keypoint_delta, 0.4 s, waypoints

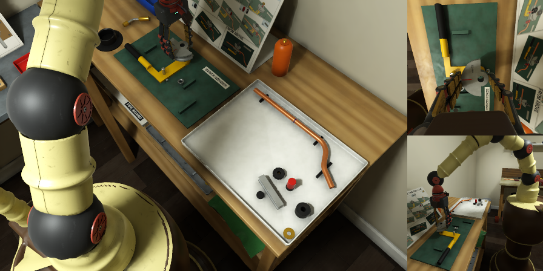R -141 844 839, 0 100 -1, 75 0 66, 70. Camera 943, -6 86 50, 100 7 0

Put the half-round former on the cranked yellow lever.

R500511500507500506494500494
